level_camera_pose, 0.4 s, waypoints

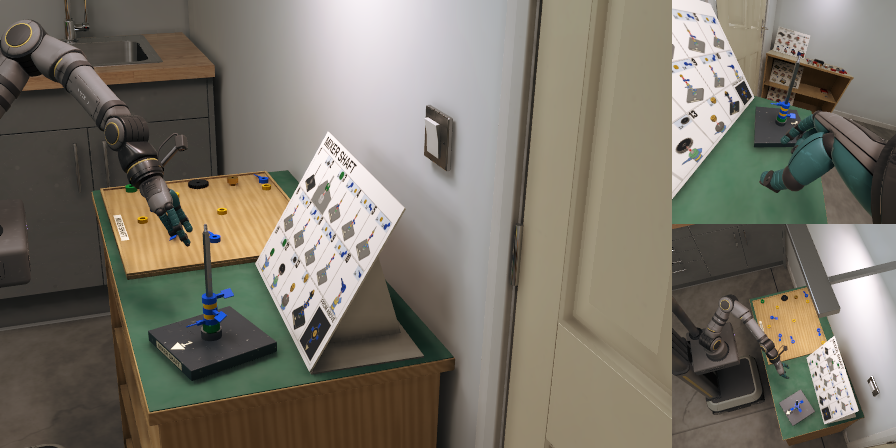R -264 629 1487, 50 86 4, 8 0 -100, 30, tips 13 10 104, 13 69 106, 6 36 62. Base. Camera 760, 0 38 93, 100 0 0
R434657622550586504508500400030t500500500i500500500m500500500 B500500500

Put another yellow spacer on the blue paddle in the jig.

R433659665549586510521500402030m500500499
